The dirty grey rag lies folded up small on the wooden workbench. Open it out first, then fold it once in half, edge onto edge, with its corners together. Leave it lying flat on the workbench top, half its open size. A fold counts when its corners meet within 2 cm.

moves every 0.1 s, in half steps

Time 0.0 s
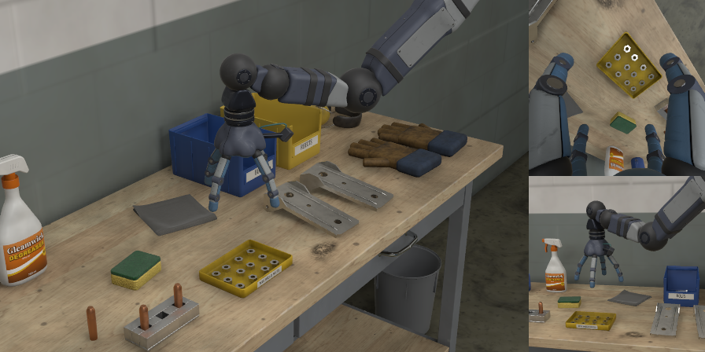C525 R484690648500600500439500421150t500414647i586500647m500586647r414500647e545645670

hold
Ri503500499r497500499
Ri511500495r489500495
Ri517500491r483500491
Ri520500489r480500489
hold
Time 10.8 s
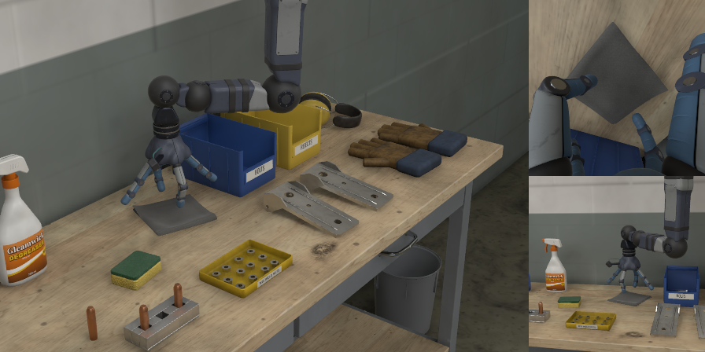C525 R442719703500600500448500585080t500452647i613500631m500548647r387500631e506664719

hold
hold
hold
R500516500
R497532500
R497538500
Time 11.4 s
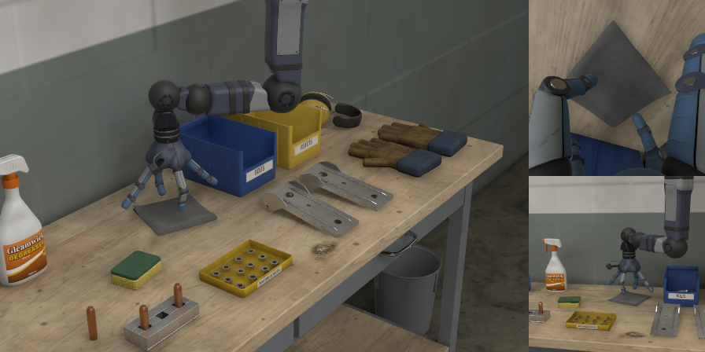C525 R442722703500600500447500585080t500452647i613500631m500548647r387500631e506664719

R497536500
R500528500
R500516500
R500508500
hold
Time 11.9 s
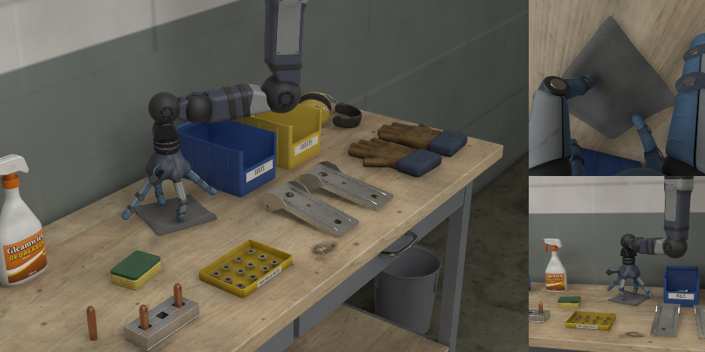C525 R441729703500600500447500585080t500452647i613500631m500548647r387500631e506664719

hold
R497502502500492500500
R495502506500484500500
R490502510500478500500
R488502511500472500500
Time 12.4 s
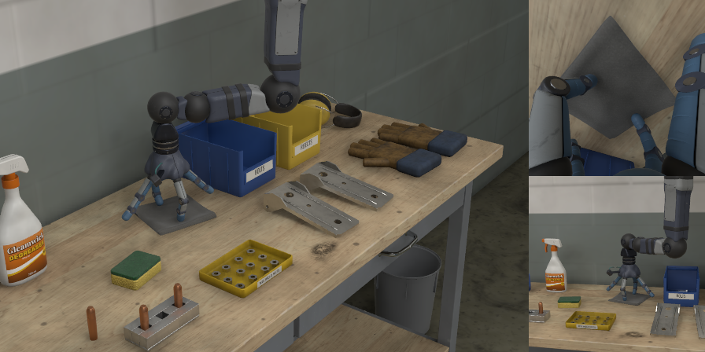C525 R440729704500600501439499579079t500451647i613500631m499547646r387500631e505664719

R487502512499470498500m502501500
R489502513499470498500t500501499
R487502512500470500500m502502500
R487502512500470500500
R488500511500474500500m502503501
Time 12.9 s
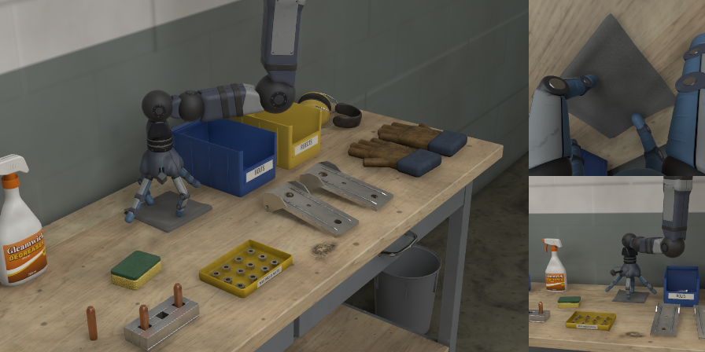C525 R437729707500600500420500560078t500452646i613500631m500546646r387500631e503664719

R493500507500480500500m501503501
Rt500500501m501503501
R498502501500496500500m500503501
hold
hold
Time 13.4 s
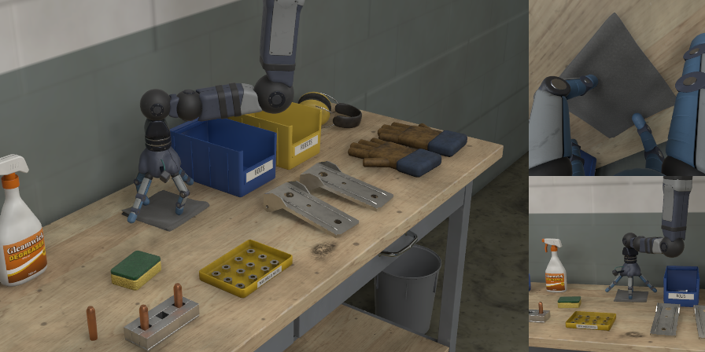C525 R436729708500600500414500552079t500452647i613500630m501547647r387500630e502664719

R500480510499514498500t500502500i501500499m500500501r499500499
R498460521499530498500t500505500m500495500
R496468535500548500500t500509500m499490500
R497490544500562500500t500511500i502500498m499488500r498500498
R499500547500570500500t500511500m499487500
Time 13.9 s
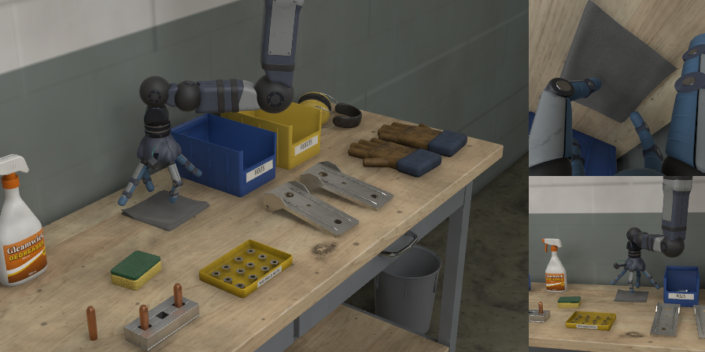C525 R435723714500600500431500573068t500459647i612500631m500542647r388500631e502664719

R499500543500570500500t500511500m500488500
R500500534502558499500t500508500
R500500524502540499500t500512496i501500499m500482494r499500499
R499500513500520500500t500501500i502500498m500498500r498500498
Rt500502500m500498500
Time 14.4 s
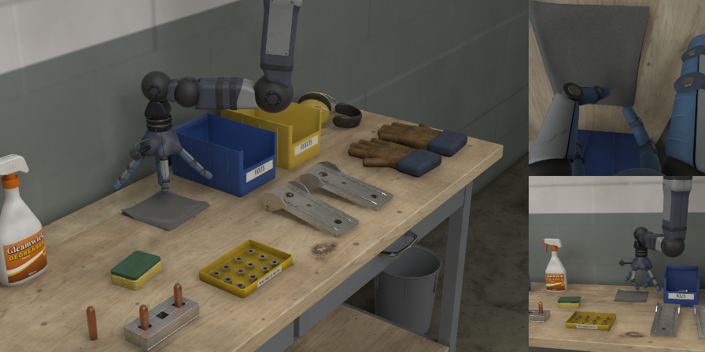C525 R435723723500600500477500597031t500476645i612500632m500522644r388500632e502664719

Rt500507497i501500499m500490496r499500499
Rt500500501i503500497m500501501r497500497
R501502502i504500496r496500496
R504516502500502500500i504500496r496500496
R508530501500504500500
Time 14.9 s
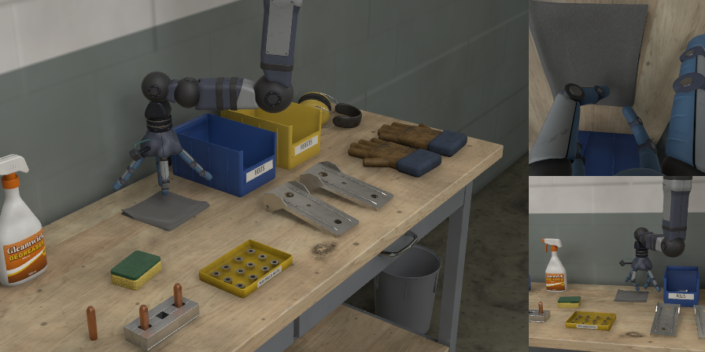C525 R435725723500600500478500597034t500474647i611500632m500525646r389500632e502664719

R507528503
R503516500
R500508500
hold
hold
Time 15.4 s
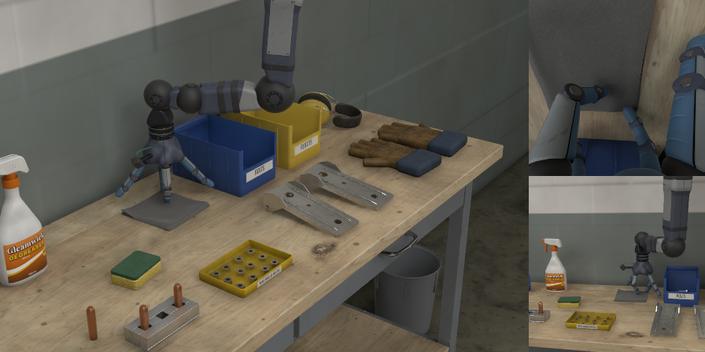C525 R436729724500600500479500598035t500474647i611500633m500525646r389500633e503664719

hold
Rt500504500m500497501
Rt500506500m500496501
Rm500495500
Rt500506500m500494500
Rt500506500m500494500
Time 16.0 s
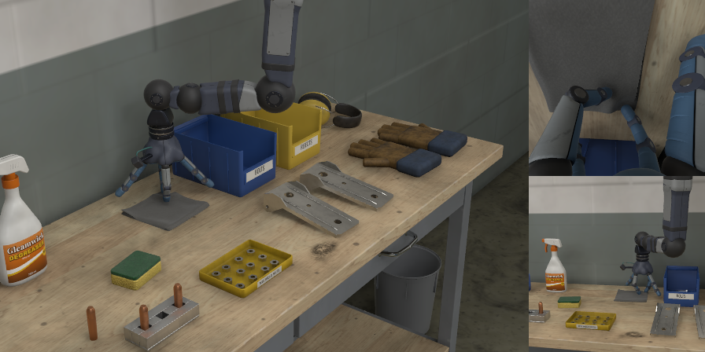C525 R436729724500600500479500598025t500480647i611500633m500521647r389500633e503664719

Rt500506500
Rt500506499m500495500
Rt500506499m500495500
Rt500506500m500495500
Rt500505500m500495500
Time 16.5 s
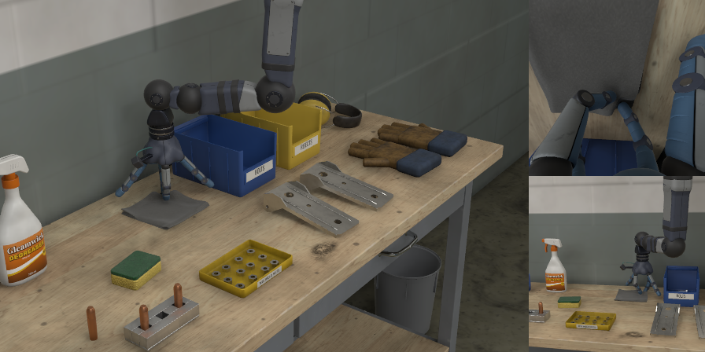C525 R436729724500600500479500598010t500488647i611500633m500514646r389500633e503664719

Rt500505500m500495500
Rt500506499m500495500
Rt500506500m501495500
Rt500506500m501495500
Rt500506499m501499499
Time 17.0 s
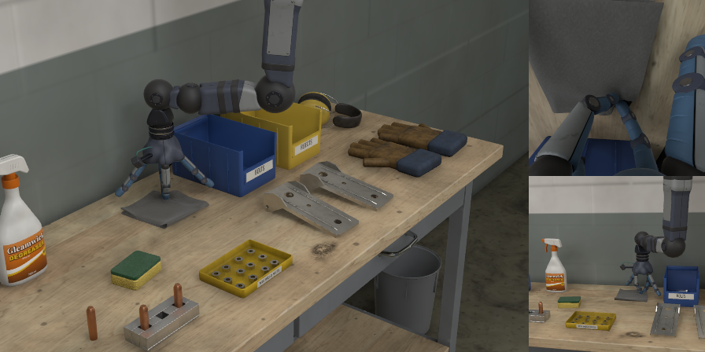C525 R436728724500600500479500598000t500493648i611500633m499509648r389500633e503664719

Rt500507496i503500497m501492496r497500497
Rt500511493i501500499m501485492r499500499
Rt500514491i497500502m501479489r503500502
R502500499i495500504r505500504
R502494499i495500504r505500504
R503486498i497500502r503500502
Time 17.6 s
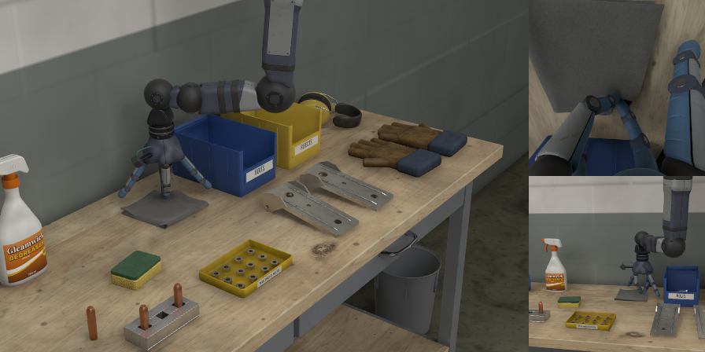C525 R436728723500600500479500598000t500494648i604500638m499509648r396500638e503664719

R505478497i498500501r502500501
R507476495i498500501r502500501
R507476495i497500502r503500502
R505482497i495500503r505500503
R503492498
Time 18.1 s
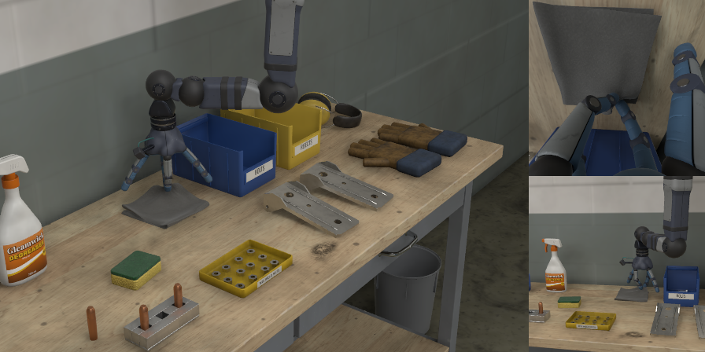C525 R438722722500600500479500598000t500494648i600500641m499509648r400500641e504664719

hold
Ri498500501r502500501
Ri498500501r502500501
R505490494500492500500i498500501r502500501
R516470481500476500500i498500501r502500501
R528456467500458500500i498500501r502500501
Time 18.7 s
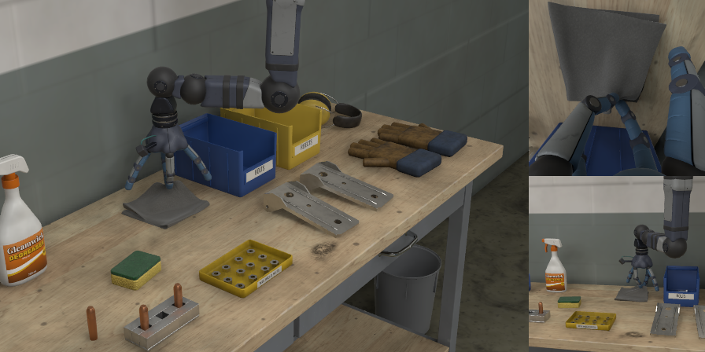C525 R439719720500600500471500596000t500494648i595500643m499509648r405500643e506664719

R537450459500446500500i498500501r502500501
R542454455500440500500i498500501r502500501
R546466455500438500500
R547478456499436498500
R549486455499436498500i499500500r501500500
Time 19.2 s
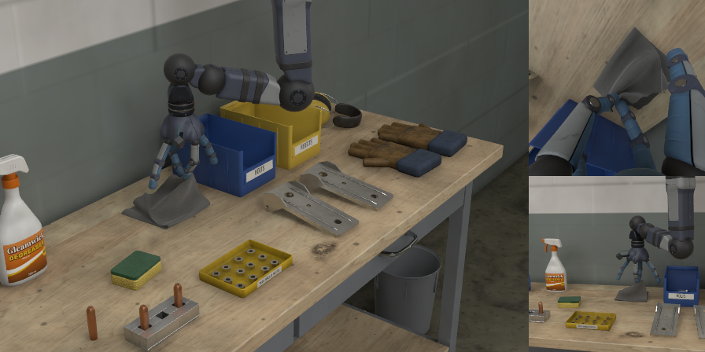C525 R450709710499600500429499570000t500494648i593500644m499509648r407500644e515663721

R550492457499438498500
R552500460500438500500i499500500r501500500
R553508464500438500500i497500501r503500501
R557514469499438498500
R559522472499438498500
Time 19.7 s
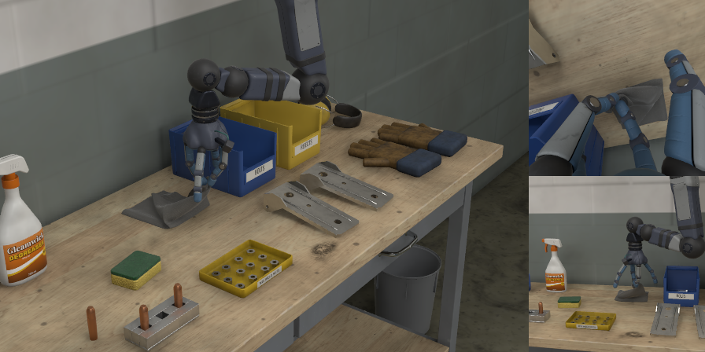C525 R464708699500600501402499518000t500494648i591500645m498509648r409500645e523662728

R563530475499438498500
R567544477499440498500
R566558479499444498500
R554564483498456501500
R533556488498472501500
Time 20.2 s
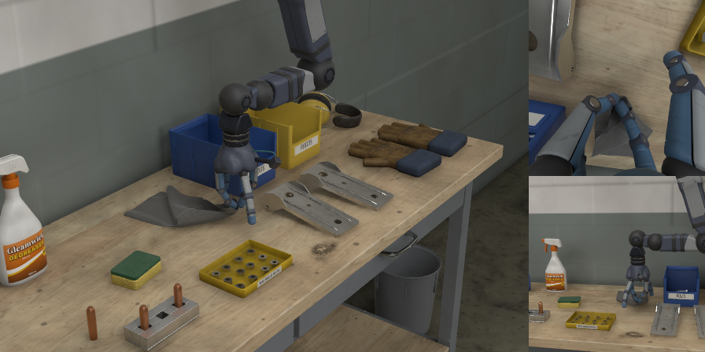C525 R481720693500600501407500463000t500494648i590500645m498509648r410500645e527658742

R514538492499486498500
R503518498499494498500
hold
hold
hold
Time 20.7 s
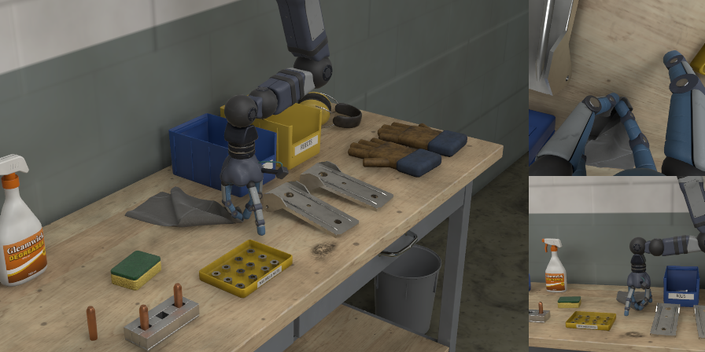C525 R484727691500600500411500454000t500494648i590500645m498509648r410500645e525658744

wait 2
Rt500512493i502500499m502483490r498500499
Rt500502496i511500494m502494495r488500494
Rt500491498i518500490m502506498r482500490
Rt500488499i518500489m502510499r483500489
Rt500487500i513500491m502513501r487500491
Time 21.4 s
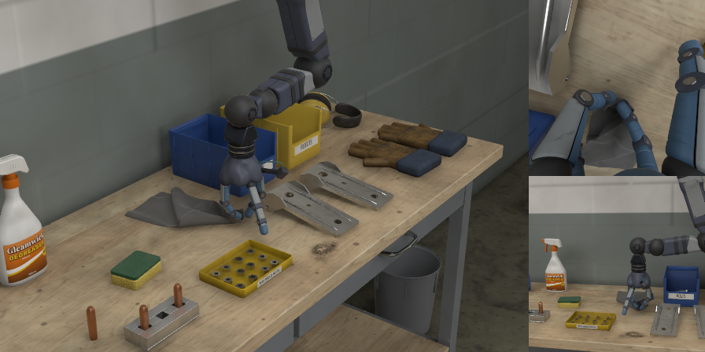C525 R484727691500600500411500454012t500485646i606500636m499514646r394500636e525658744

Rt500493500i510500492m501509501r490500492
Rt500498500m500504501
hold
Rm500499500
Rm500499500
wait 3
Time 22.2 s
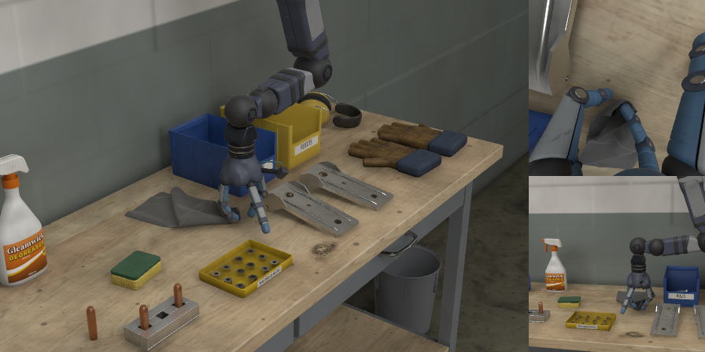C525 R484727691500600500411500454022t500481646i614500629m500519647r386500629e525658744

R497470500t500496500m500504500
R487442502500502500500t500493500m500507500
R455438513500506500500t500492500m500509500
R424448525500512500500
R406466533500518500500m500504500
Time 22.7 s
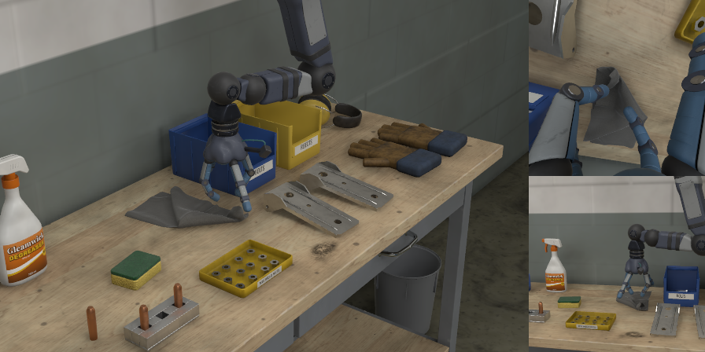C525 R475715694500600499409500458037t500473646i614500629m500526647r386500629e527660736

R397482542503522500500
R399492555503522500500
R405502566501524502500
R416514575501524502500
R425522578503522500500
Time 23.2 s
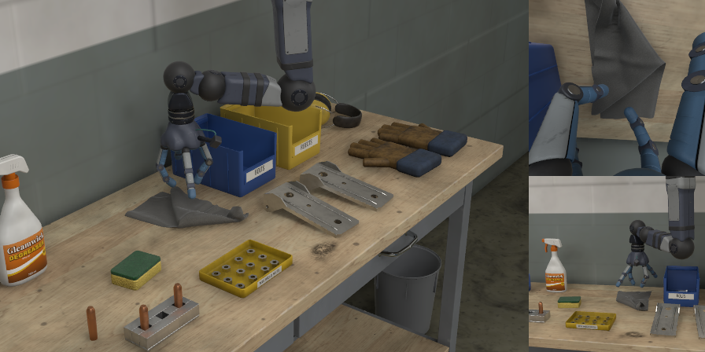C525 R448714711500600499402500480039t500472646i614500629m500528647r386500629e515663721

R446524568503518500500
R463522551503512500500
R483514527503506500500
R493504510501502502500
hold
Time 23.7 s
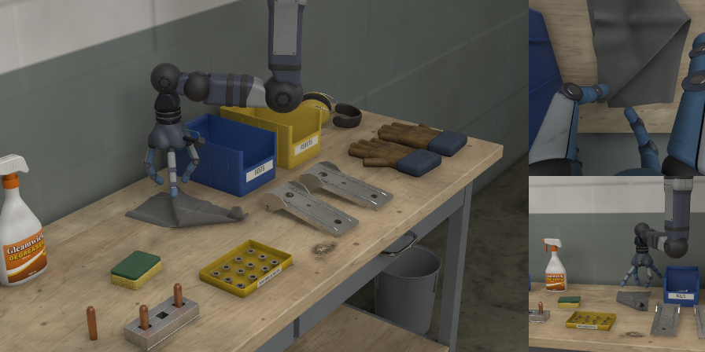C525 R441718721500600500401500487039t500472646i614500629m500528647r386500629e507664719

hold
R503518510500494500500
R505536521500488500500
R507544524500484500500
R506540523500484500500
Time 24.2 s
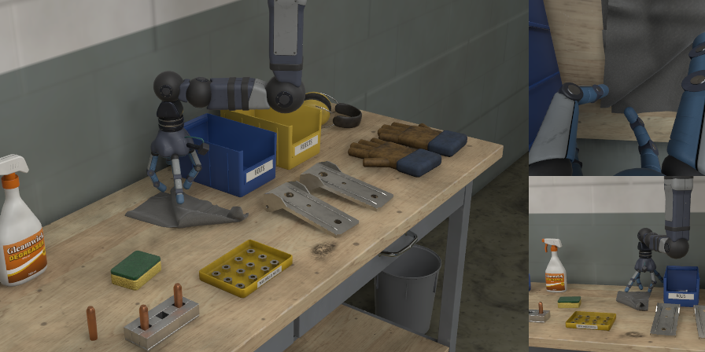C525 R442725725500600499402500478039t500472646i614500629m500528647r386500629e509664719

R503530515
R501516504
R500508500501500502500
hold
hold
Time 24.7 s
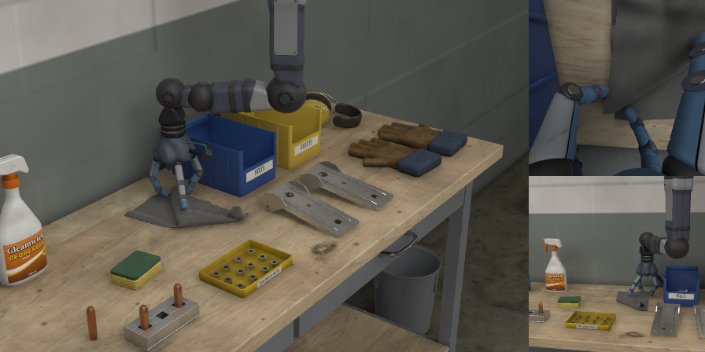C525 R443728726500600500403500476039t500472646i614500629m500528647r386500629e509664719

hold
Rt500503500m500496500
Rt500505500m500495500
Rm500495500
Rt500505500m500495500
Rt500504500m500495500
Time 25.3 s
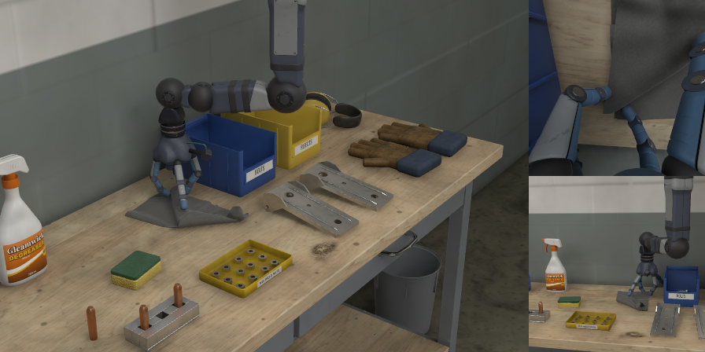C525 R443728726500600500403500476028t500478646i614500629m500522647r386500629e509664719

Rt500504500m500495500
Rt500504500m500495500
Rt500504500m500495500
Rt500504500m500494500
Rt500505500m500494500
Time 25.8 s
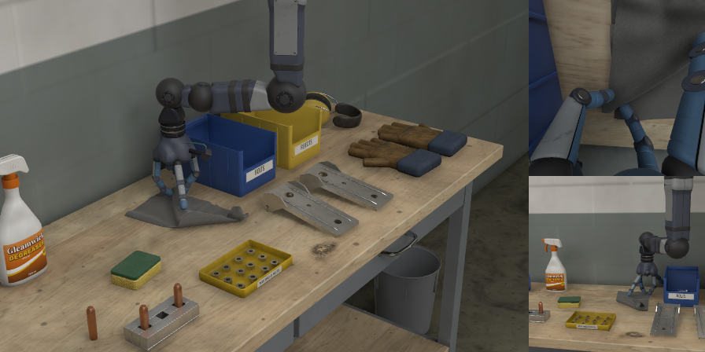C525 R443728726500600500403500476015t500484646i614500629m500515647r386500629e509664719

Rt500505500m500494499
Rt500505500m500494499
Rt500505500m500494500
Rt500505500
Rt500505500m500495500
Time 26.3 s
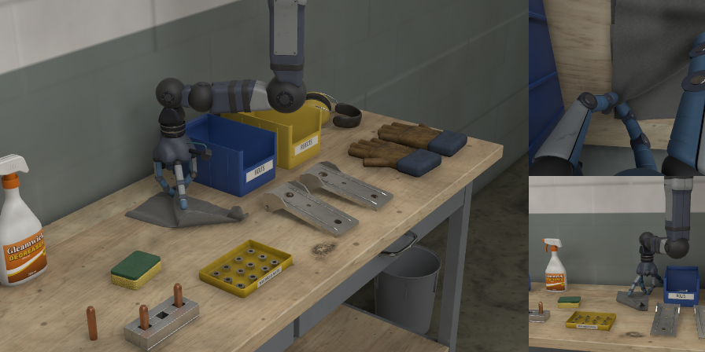C525 R443728726500600500403500476001t500491647i614500629m500508647r386500629e509664719

Rt500505500m500494500
Rt500506499m500493500
Rt500507499m500491501
Rt500507497m500490497
Rt500513493i496500503m500485490r504500503
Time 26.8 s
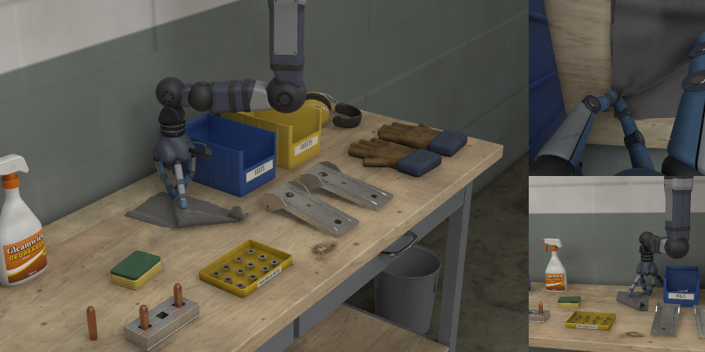C525 R442728726500600500403500476000t500490650i614500629m500506651r386500629e509664719

Rt500519489i494500505m500477487r506500505
Rt500519490i494500505m500476487r506500505
R500498500i494500505r506500505
R502492499i494500505r506500505
R500484497i493500505r507500505
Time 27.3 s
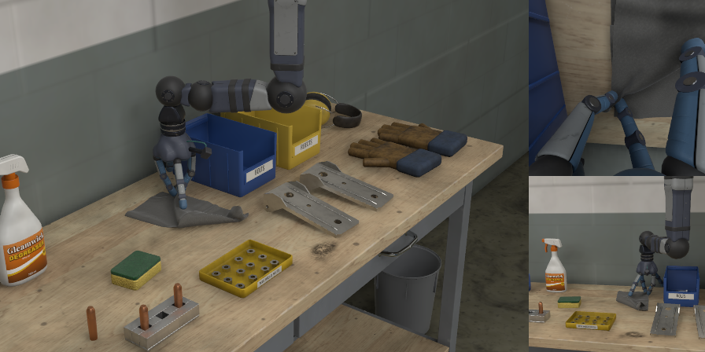C525 R443727726500600500403500476000t500490650i607500636m500506651r393500636e509664719

R501476494i493500504r507500504
R501474492i493500504r507500504
R503476488i493500504r507500504
R503482490i493500504r507500504
R501490494i493500504r507500504
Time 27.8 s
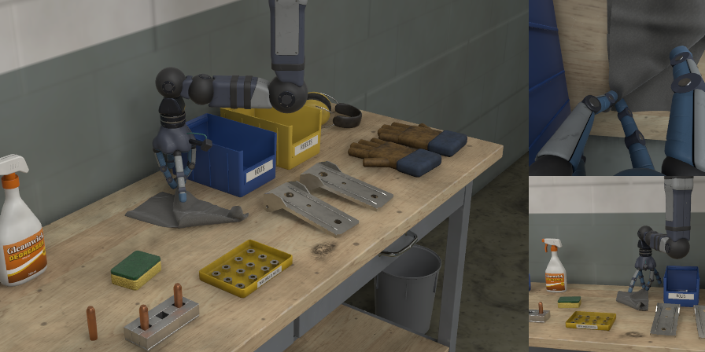C525 R443721724500600500403500476000t500490650i595500643m500506651r405500643e510664719

hold
R500500500i496500502r503500501
hold
R499488496501496502500r502500500
R497462485500492507500
R499440468499484513500i499500500r501500501
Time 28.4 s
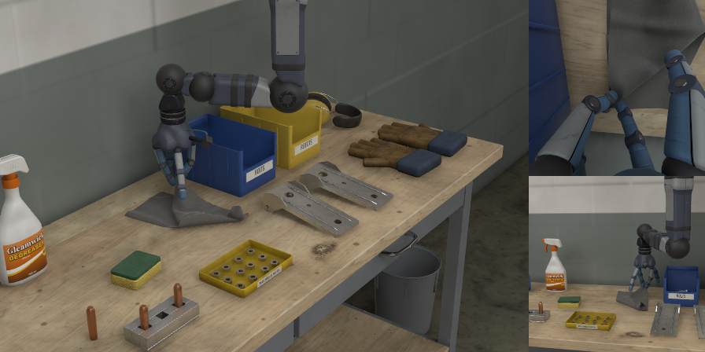C525 R443717722497600500404497473000t500490650i591500645m500506651r410500645e511664719

R509428451500470517500
R522430438501456522500
R535442428499444523500
R541456424500436520500
R538470419502430513500
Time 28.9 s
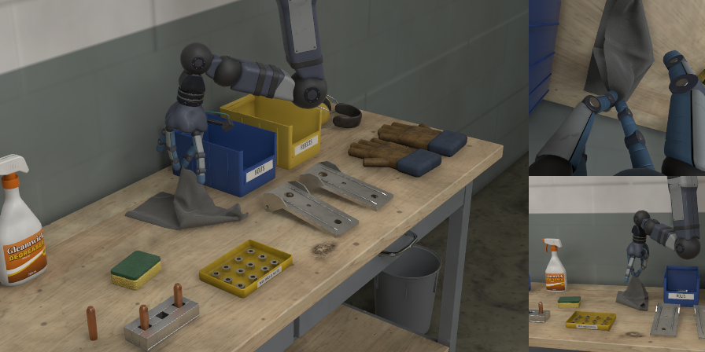C525 R449700705480598496426482436000t500490650i590500645m500506651r410500645e522662723

R529482417503426508500
R523488419503426505500
R520492422505426504500
R517496421506426505500
R515502418508426504500
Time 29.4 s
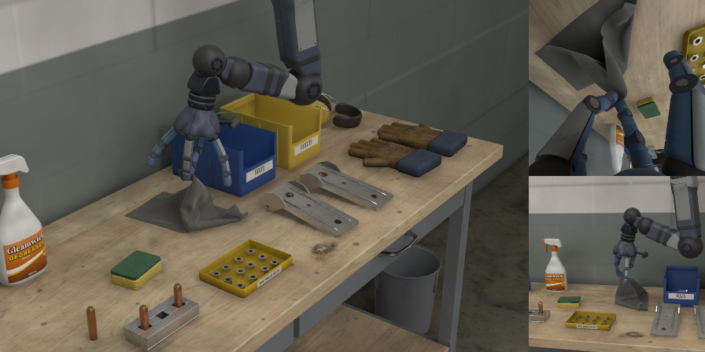C525 R455697684480597487484483403000t500491650i590500645m499506651r410500645e518663727

R515510418508426501500
R511518419512428499500
R510526421513428498500
R506530422513428498500
R502534427513428498500
